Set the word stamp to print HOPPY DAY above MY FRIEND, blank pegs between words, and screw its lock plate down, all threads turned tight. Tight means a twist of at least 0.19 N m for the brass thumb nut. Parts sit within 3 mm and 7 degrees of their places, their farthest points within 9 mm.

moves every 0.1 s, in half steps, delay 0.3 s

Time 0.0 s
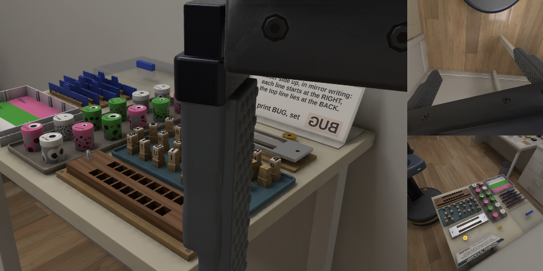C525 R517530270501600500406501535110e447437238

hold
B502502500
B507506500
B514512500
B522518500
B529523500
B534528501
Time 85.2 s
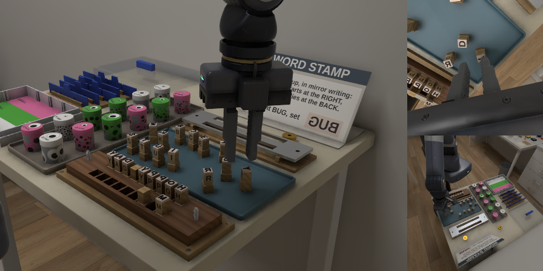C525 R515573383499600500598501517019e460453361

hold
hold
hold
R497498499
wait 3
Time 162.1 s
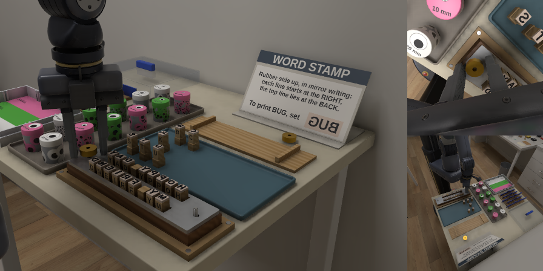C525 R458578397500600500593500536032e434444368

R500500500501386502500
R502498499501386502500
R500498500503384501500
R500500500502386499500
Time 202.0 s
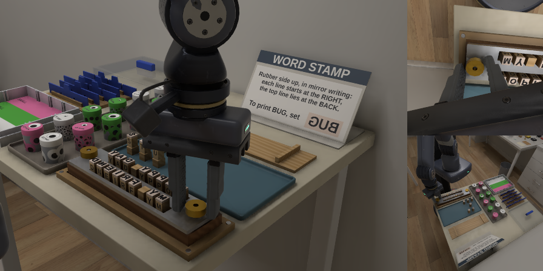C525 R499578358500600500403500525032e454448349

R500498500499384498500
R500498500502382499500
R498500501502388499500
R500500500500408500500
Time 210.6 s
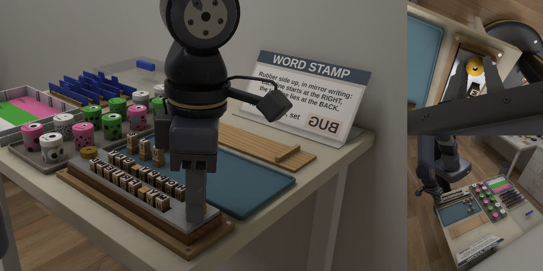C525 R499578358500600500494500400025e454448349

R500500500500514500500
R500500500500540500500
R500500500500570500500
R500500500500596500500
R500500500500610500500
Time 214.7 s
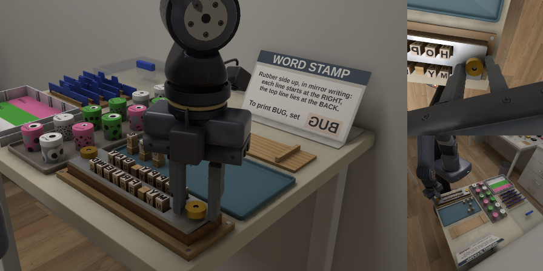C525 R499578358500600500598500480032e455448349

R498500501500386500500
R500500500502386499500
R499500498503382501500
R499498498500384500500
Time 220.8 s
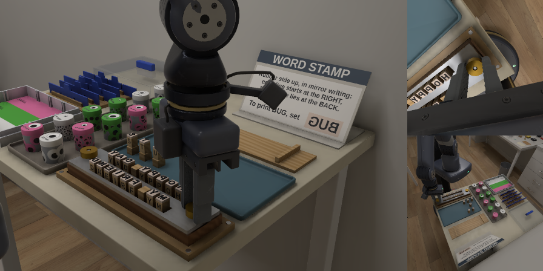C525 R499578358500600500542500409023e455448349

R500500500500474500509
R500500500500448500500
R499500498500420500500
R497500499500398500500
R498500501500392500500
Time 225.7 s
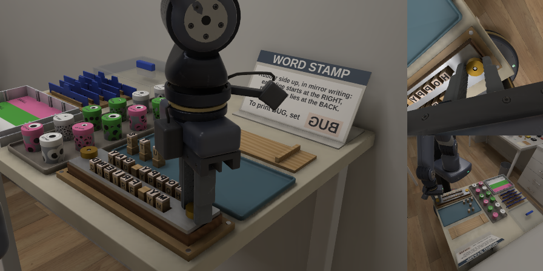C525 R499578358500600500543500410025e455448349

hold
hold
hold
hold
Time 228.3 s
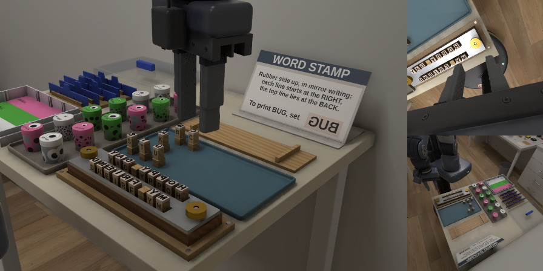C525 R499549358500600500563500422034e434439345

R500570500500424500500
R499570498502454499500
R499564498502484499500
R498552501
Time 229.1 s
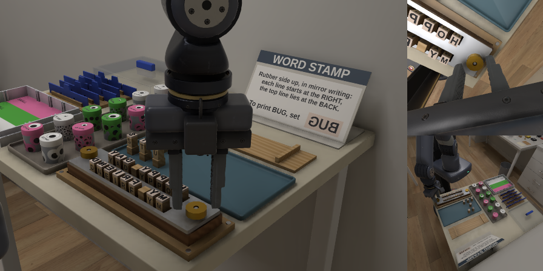C525 R499576358500600500600500508034e453447349

hold
R500498500500500500479
hold
hold
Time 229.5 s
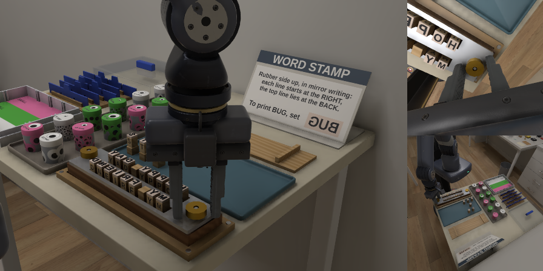C525 R499579358500600500600500508034e455448349

hold
hold
hold
R500500500499506498500
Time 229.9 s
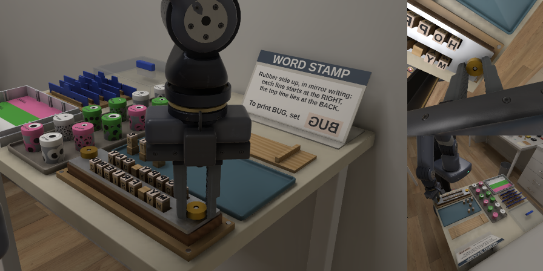C525 R499578358500600500600500508023e455448349

R500500500499520498500
R500500500500532500500
R500500500500536500500
R500500500500528500500
R500500500500516500500
hold
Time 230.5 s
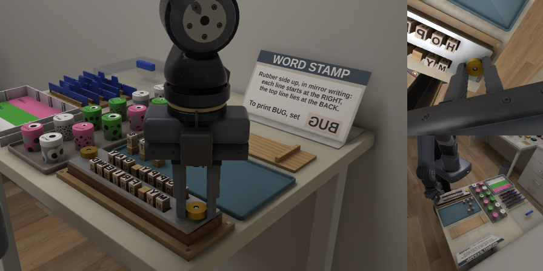C525 R499578358500600500600500497024e455448349

hold
R500500500500502500515
hold
hold
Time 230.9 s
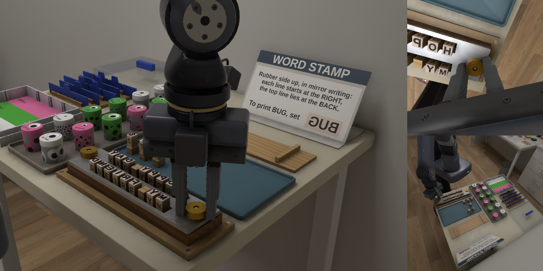C525 R499578358500600500599500484025e455448349

hold
R500496500
R500476500
R497454499
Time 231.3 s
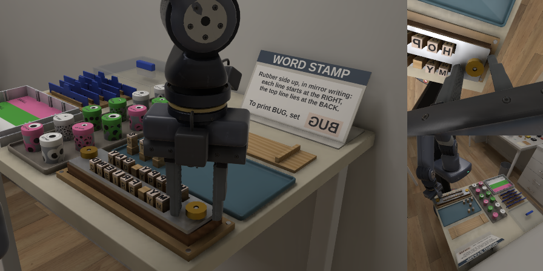C525 R499579358500600500599500484040e455448349

R497438499
R500430500
R500424500
R498422501
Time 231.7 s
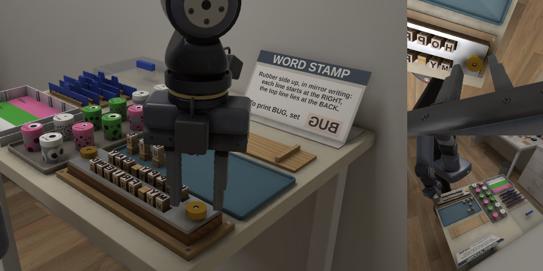C525 R499573358500600500599500484040e451446349

R500428500
R500442500
R500464500
hold
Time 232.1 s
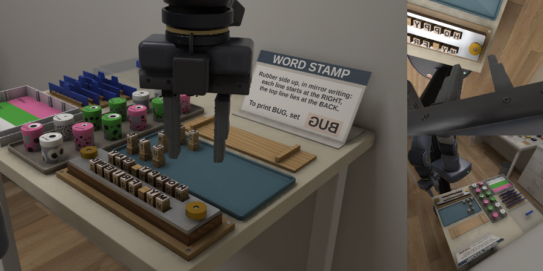C525 R499557358500600500599500483040e438441346

hold
hold
hold
hold
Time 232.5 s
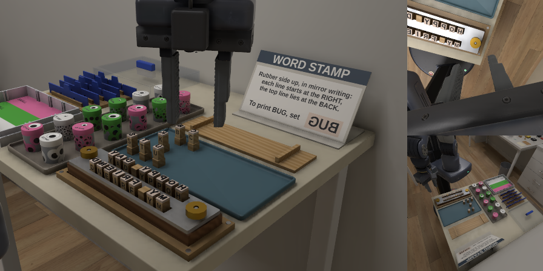C525 R499548358500600500599500483040e433439345

hold
hold
hold
hold
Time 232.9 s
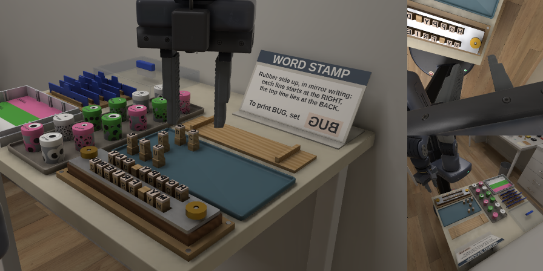C525 R499549358500600500599500483040e433439345

hold
R500498500
hold
hold
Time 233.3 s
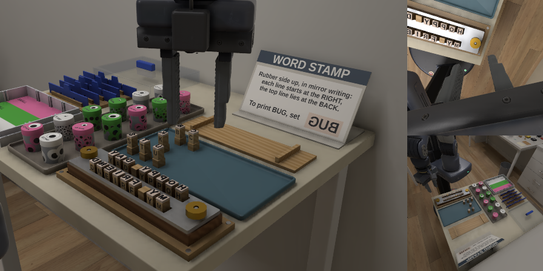C525 R499549358500600500599500483040e433439345

done
